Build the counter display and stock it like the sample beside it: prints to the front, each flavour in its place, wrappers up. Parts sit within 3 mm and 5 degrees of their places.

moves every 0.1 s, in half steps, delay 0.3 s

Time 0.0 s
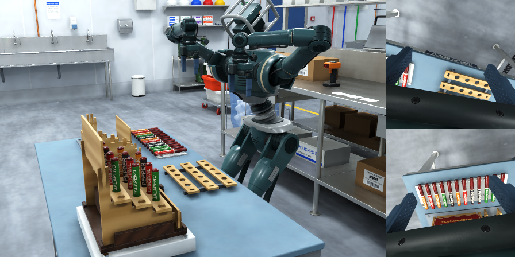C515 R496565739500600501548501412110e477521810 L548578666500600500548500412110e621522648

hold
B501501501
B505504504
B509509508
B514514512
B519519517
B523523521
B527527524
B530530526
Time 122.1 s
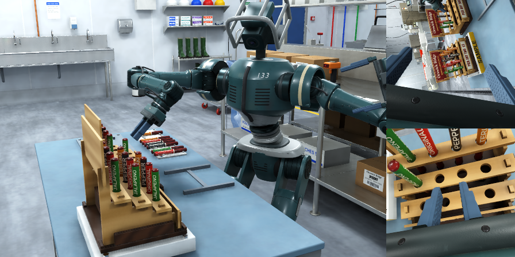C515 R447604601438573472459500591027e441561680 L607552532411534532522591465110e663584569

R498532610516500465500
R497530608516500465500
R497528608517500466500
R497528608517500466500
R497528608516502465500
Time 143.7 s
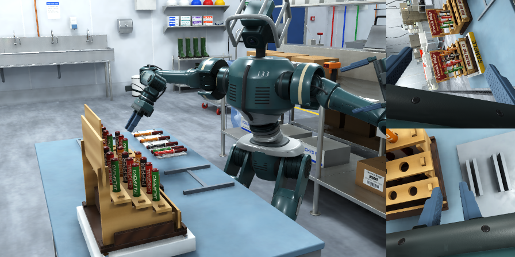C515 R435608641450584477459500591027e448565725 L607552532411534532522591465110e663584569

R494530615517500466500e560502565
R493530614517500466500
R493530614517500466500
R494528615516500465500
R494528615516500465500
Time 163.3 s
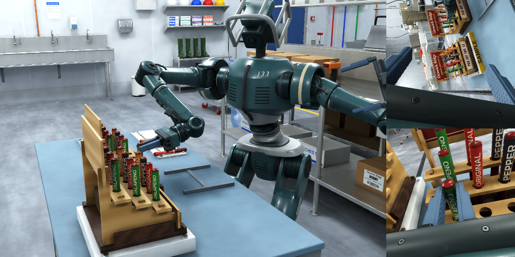C515 R453608580411523460459500591017e456553645 L607552532411534532522591465110e663584569

hold
hold
hold
hold
hold
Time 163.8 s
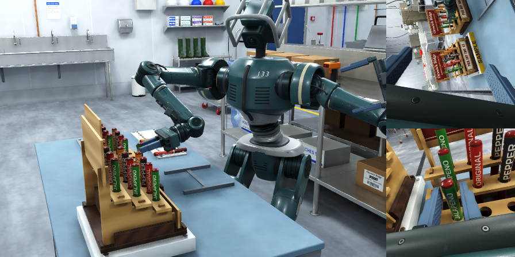C515 R453608580411524460459499591027e456553645 L607552532411534532522591465110e663584569

hold
R516490508e510482492
R530482517e518466488
R530488531505500489500e503468507
R517504544511502476500
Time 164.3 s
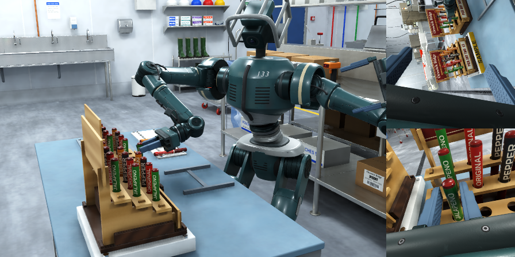C515 R453608581411524461459499591027e456553645 L607552532411534532522591465110e663584569

R507514555514500467500
R505518558516500465500
R503522559516500465500
R503522559516500465500
R501522560516500465500
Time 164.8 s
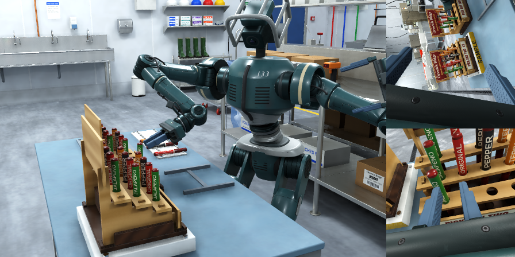C515 R459608591417542463459500591027e454547650 L607552532411534532522591465110e663584569

R501522560516502465500
R500524559516502465500
R503522559516500465500
R503520559516500465500
R503520559516500465500
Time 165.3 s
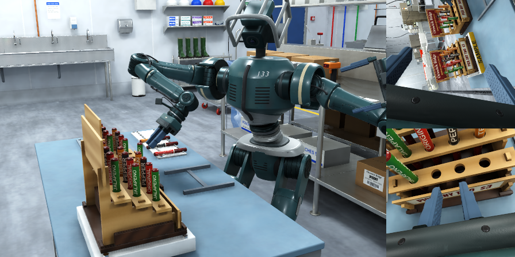C515 R459614607435571471460500592027e446547669 L607552532411534532522591465110e663584569

R503522559517500466500
R503522559517500466500
R503520559516500465500
R501520560516500465500
R501520560516500465500
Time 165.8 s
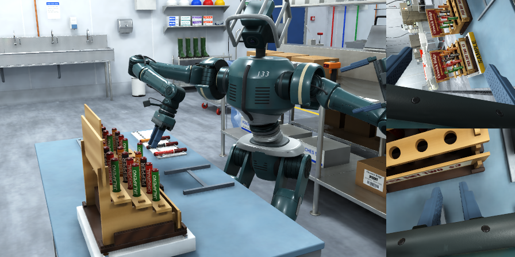C515 R460619622461590483460500591027e442550691 L607552532411534532522591465110e663584569

R503520562516500465500
R504518560516500465500
R503518559517502466500
R503518559517500466500
R501518560516500465500
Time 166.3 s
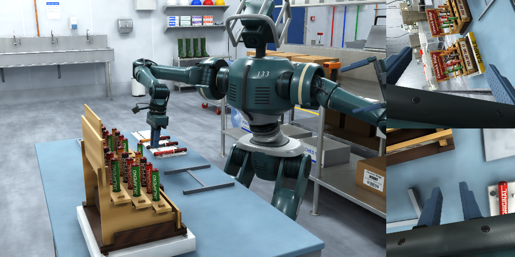C515 R461624638492600496460500591027e443556709 L607552532411534532522591465110e663584569

R503518559516500465500
R503518559516500465500
R502518556516500465500
R503520554514500467500
R502518542513500473500
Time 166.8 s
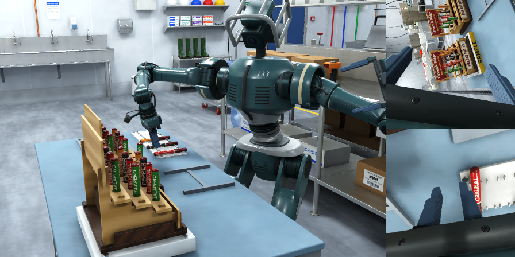C515 R462629653523597510460500592027e447561721 L607552533411534532522591465110e663584569

R500516529510500480500
R500510514507500490500
hold
hold
hold
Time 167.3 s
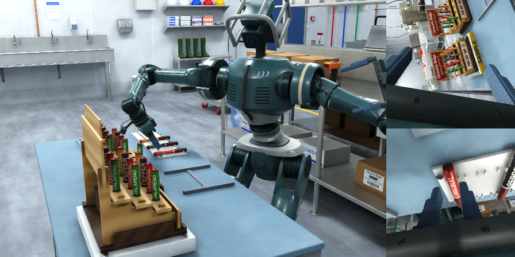C515 R462633664546586520460500592027e448564724 L607552532411534532522591465110e663584569

R498510499
R497522501
R499528502
R499528502
R500524500
R500520500
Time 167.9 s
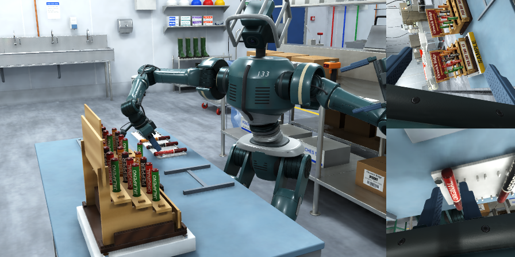C515 R462636664546586520460500592027e448564723 L607552532411534532522591465110e663584569

R501512498499498502500
hold
hold
hold
R500500500500500500487
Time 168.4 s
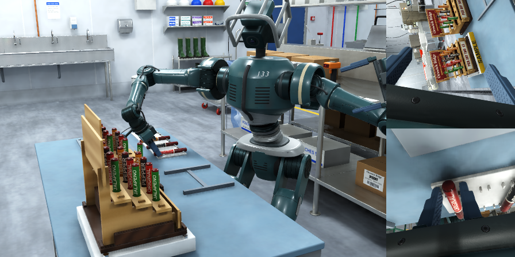C515 R462641664546586520460500591027e447565722 L607552532411534532522591465110e663584569

hold
hold
hold
hold
R500500500500500500496
hold
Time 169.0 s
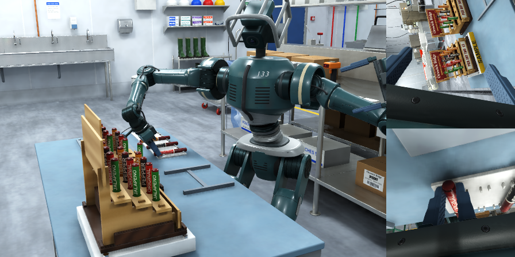C515 R462641664546587520459500591017e447565722 L607552532411534532522591465110e663584569

hold
R500482500
R498462496500502504500
R496450481495500516500
R493450467490500527500
R490450453487500532500e500482496
R489452447484500532500e497478486
R489454443484500532500
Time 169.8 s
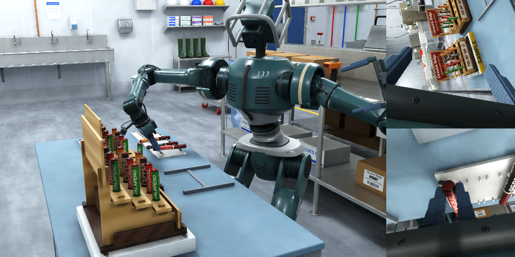C515 R462633662539590518460499591017e448564724 L607552533411534532522591465110e663584569

R489454443486500533500
R489454440486500533500
R489454440483500534500
R489456440483500534500
R490454439484500535500
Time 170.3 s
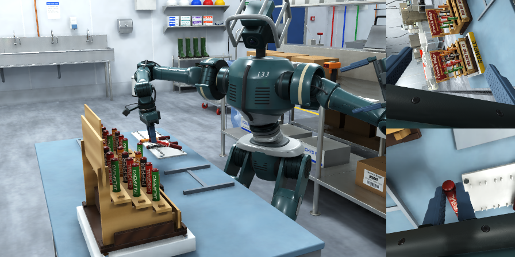C515 R459621648510599505460499592017e447559720 L607552533411534532522591465110e663584569

R488454437486500533500
R488454437486498533500
R488456437486498533500
R490456439484500535500
R488454437483500534500
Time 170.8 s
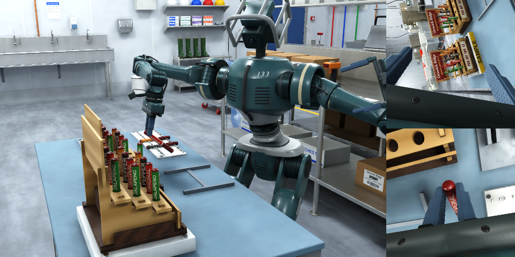C515 R455609632479597491460499592017e444552709 L607552532411534532522591465110e663584569

R489454436483500534500e505464441
R489456436484500535500e508462436
R489458436484500535500
R490458434486500533500
R490460434486500533500
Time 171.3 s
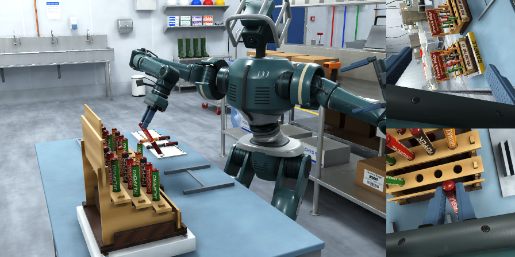C515 R452598615450584478460500592017e443544695 L607551533411534532522591465110e663584569

R492466431484498535500
R491476432486498533500
R493494448487500527500
R496510469490500520500e512500460
R499512487495500511500
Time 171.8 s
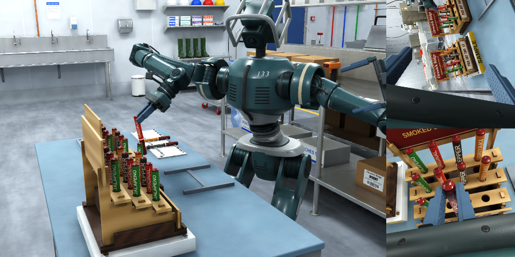C515 R450588598428561468459499591017e447537677 L607552532411534532522591465110e663584569

hold
hold
hold
R499514502
R497530501
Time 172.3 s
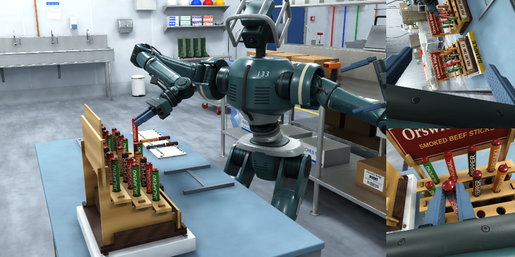C515 R449589592421550465459499591017e449537668 L607552532411534532522591465110e663584569

R497548501
R500560500
R500562500
R500556500
R500542500e501514487
R500530500e502508489
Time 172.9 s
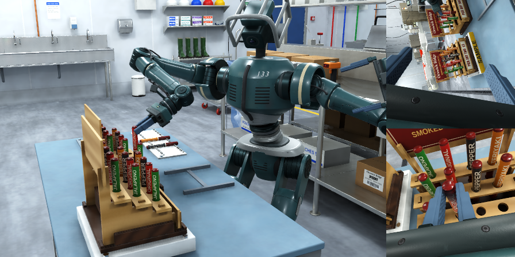C515 R449598592421550465459499591017e448542665 L607552532411534532522591465110e663584569

R500514500e500504496
Re497504501
hold
hold
R500500500500500500510
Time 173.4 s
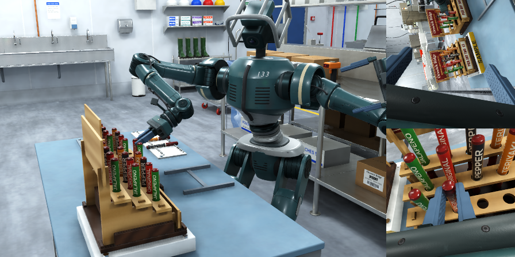C515 R449608592421550465459499591017e448546662 L607552532411534532522591465110e663584569

hold
hold
hold
hold
hold
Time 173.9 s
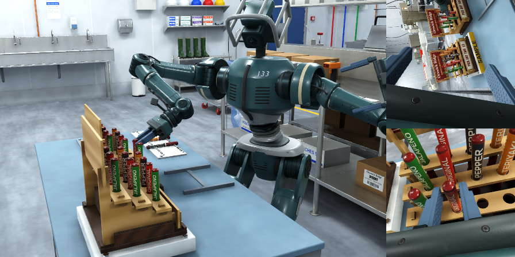C515 R449608592421550465459499591027e448547662 L607552532411534532522591465110e663584569

hold
hold
R515486507
R527476517501500498500
R526484538506500487500
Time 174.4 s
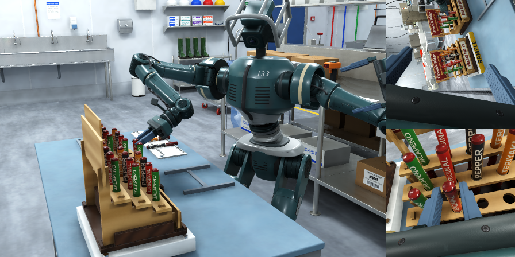C515 R449608592421550465459499591027e448547662 L607552532411534532522591465110e663584569

R513502561511500476500
R503516576513500468500
R500522581516500465500e479502596
R498524580516500465500e484508599
R498526580516500465500e490514601
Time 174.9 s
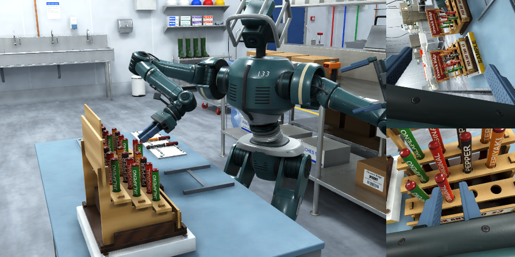C515 R453605599425558467459499591027e446545669 L607552532411534532522591465110e663584569

R500528581516500465500
R500526581517500466500
R498524580517500466500
R497526582516502465500
R498526580516502465500
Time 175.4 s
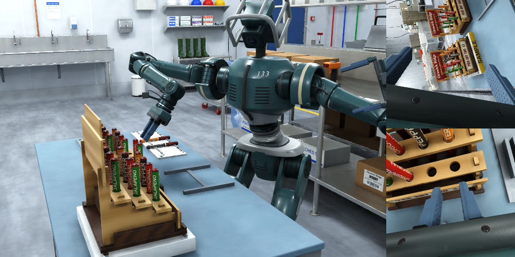C515 R453611621448582477459500591027e442548695 L607552532411534532522591465110e663585569

R498526580516500465500
R498524580516500465500
R498524580516500465500
R498524580517500466500
R497524582517500466500
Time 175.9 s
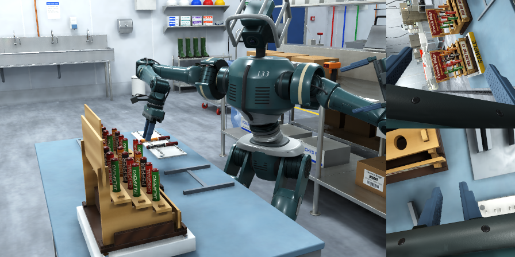C515 R453618641476597489459500591027e446557720 L607552532411534532522591465110e663584569

R497524582517500466500
R498524580516500465500
R498524580516500465500
R497524579517500466500
R497526579517500466500
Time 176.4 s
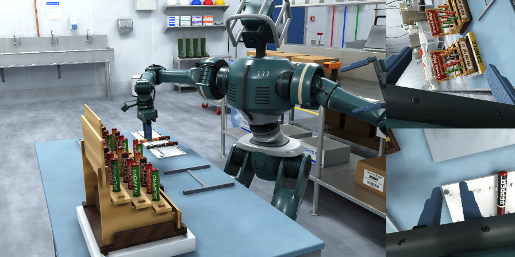C515 R453624662508600503459500591027e455566736 L607552532411534532522591465110e663584569

R497526574516500468500
R498524558513500473500
R498520539510500480500
R499512521507500490500
hold
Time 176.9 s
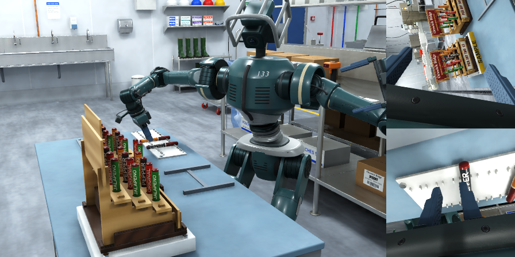C515 R452630683538591516460500592027e460569742 L607552532411534532522591465110e663584569

hold
hold
R498512499
R498522499499500502500
R500528500
R500526500
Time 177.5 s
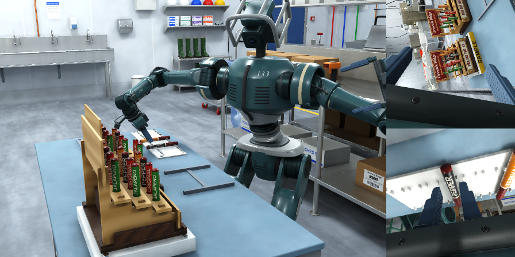C515 R452633688546586521460500592027e460569742 L607552532411534532522591465110e663584569

R498524499
R498520499
R499512502
hold
R500502500
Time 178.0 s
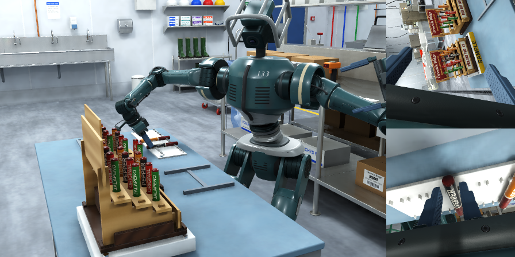C515 R452639688546587520460500592027e459568741 L607552532411534532522591465110e663584569

hold
R500500500500500500487
hold
hold
hold
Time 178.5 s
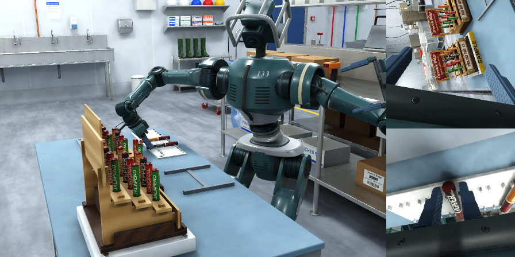C515 R452641688546587520460500592027e459568740 L607552532411534532522591465110e663584569

hold
R500500500500500500496
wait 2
R501480498
R500460493498500503500
R497448475493500515500
R496448459488500526500
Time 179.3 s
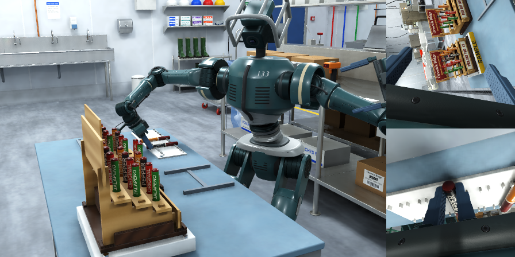C515 R452641688546587520460500592017e459568740 L607552532411534532522591465110e663584569

R494450444487500532500
R494452436486500533500
R494452432486500533500
R494454432484500535500
R492456431483500534500
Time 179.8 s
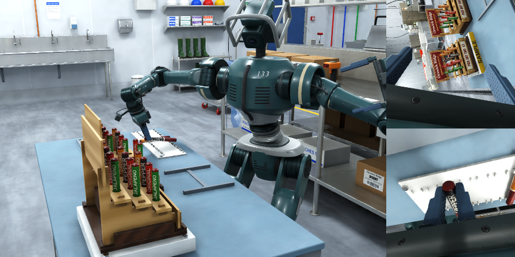C515 R450628679528595513460500592017e461569743 L607552533411534532522591465110e663584569

R492456431484500532500
R493454429486500533500
R493454429486500533500
R492456428486500533500
R492456428486500533500
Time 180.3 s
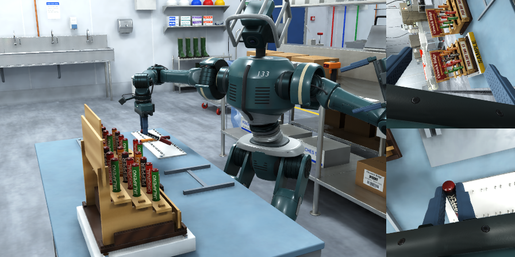C515 R449616661498600499460500592017e456566737 L607552532411534532522591465110e663584569

R495456427484498535500
R495456427483498534500e478464443
R493456426483500534500e479464434
R493454426486500533500e480462428
R494458425486500533500e482466424
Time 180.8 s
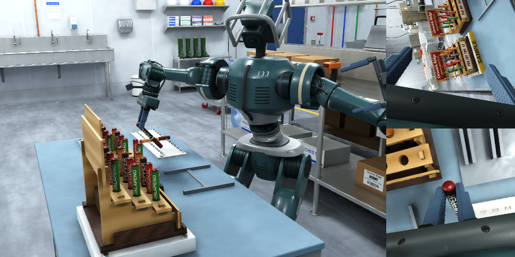C515 R447604642467593486459499591017e448560724 L607552532411534532522591465110e663584569

R494458425484500535500e487464425
R495460423484500535500
R495460423484498535500
R496468421486498533500
R497476424484500532500
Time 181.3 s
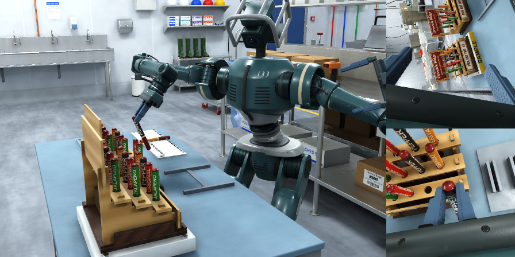C515 R445593622440576474460499591017e443550706 L607551532411534532522591465110e663584569

R497494441487500527500
R499510464490500520500
R498512484495500511500
hold
hold
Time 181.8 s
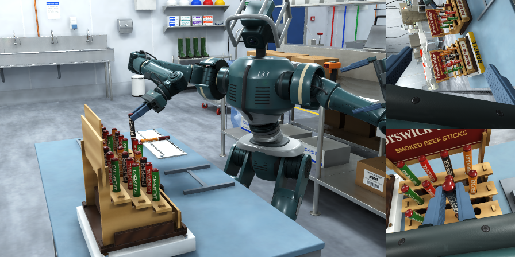C515 R444588604422553466459499591017e443546685 L607552532411534532522591465110e663584569

hold
R499512502
R499528502501500498500
R500548500e498512492
R500560500
R502560501
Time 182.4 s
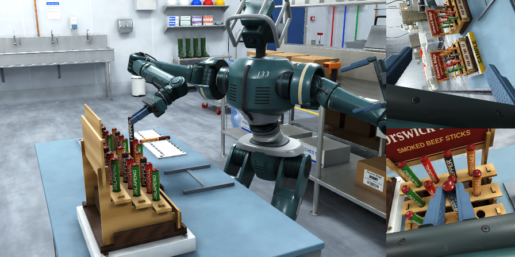C515 R444591603421550465459499591017e443547682 L607552532411534532522591465110e663584569

R502556501
R500544500
R500530500
R500514500
hold
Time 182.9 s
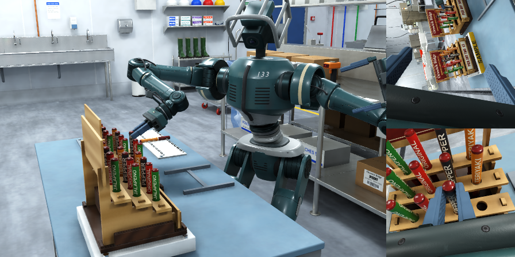C515 R444605603421551465459499591017e442552679 L607552532411534532522591465110e663584569

hold
R500500500500500500510
hold
hold
hold
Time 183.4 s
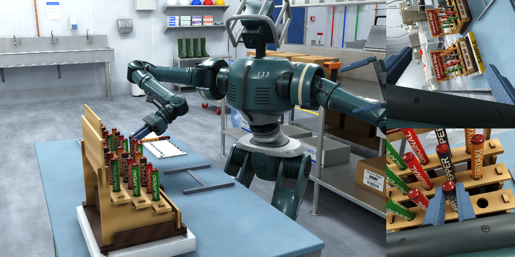C515 R444608603421551465459499591018e442555678 L607552532411534532522591465110e663584569

hold
hold
hold
hold
R515486507
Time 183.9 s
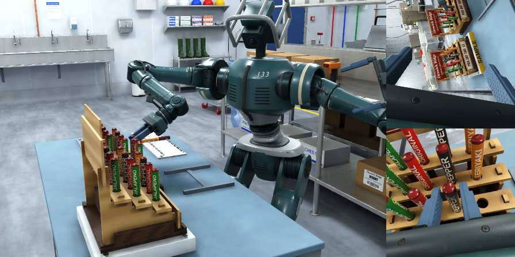C515 R444608603421551465459499591027e442555678 L607552532411534532522591465110e663585569

R527476517501498498500
R523484541506498487500
R512502567511500476500e494490572
R501516584515502469500
R496522590516500468500
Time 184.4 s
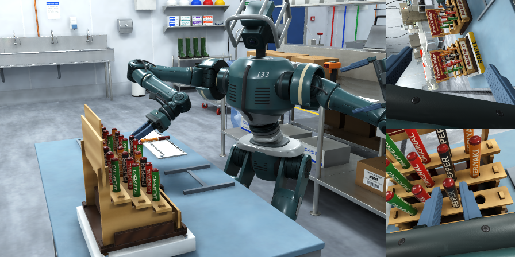C515 R447605606422552465458499591027e442554678 L607552532411534532522591465110e663584569

R494524591516500465500
R492526593516500465500
R494526594516502465500
R494526591516502465500
R494526591516500465500
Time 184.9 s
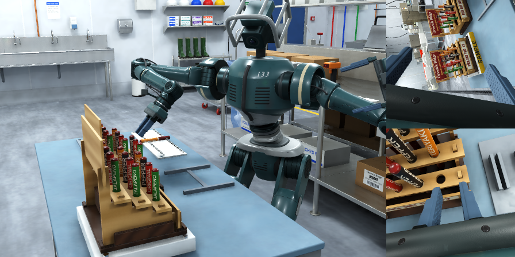C515 R447609628440576473458499591027e442555704 L607552532411534532522591465110e663585569

R494526591516500465500
R494524591516500465500
R494524591517500466500
R494526591517500466500
R494526591517500466500e544528545
